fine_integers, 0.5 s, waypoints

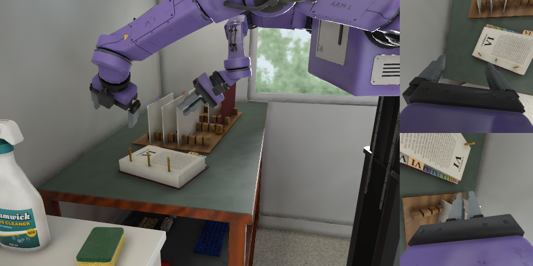R 518 -125 167, 79 -3 -61, 60 19 78, 15. L 688 52 209, 21 -62 -76, -87 24 -44, 94. Base. Camera 464 862 436, 1 -94 -34, -100 0 -1
51833,-12532,16720,14930,17820,7036,1501,68793,5193,20856,15373,-23331,10060,9400,0,0,0

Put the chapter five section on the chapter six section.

57953,-19889,21666,19602,17489,726,1501,68808,5166,20853,15375,-23332,10055,9400,-4,1,-2
